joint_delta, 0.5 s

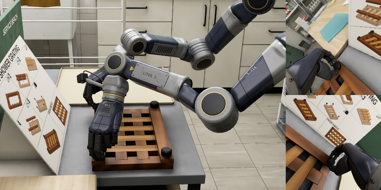R joints 28 42 -54 80 19 -71 24, 607 -152 931, 0 0 -100, 100 7 0, 22, tips 13 28 124, 25 64 125, 6 66 125, -10 43 56, -22 42 50. L joints 6 56 -55 58 6 -104 100, 601 154 933, 0 0 -100, -37 -93 0, 20, tips 14 -28 124, 24 -67 125, 6 -60 125, -10 -43 56, -22 -42 51. Torso joints 657. Base. Camera 580 1158 1545, -8 -91 -41, -100 8 2

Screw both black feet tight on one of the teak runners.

R512506495497532511457516t501491500i499509500m501507500r500498504l500499503 L501500500501500500499519t501508500i500493500m500486500r500501503l500501503 B500500500
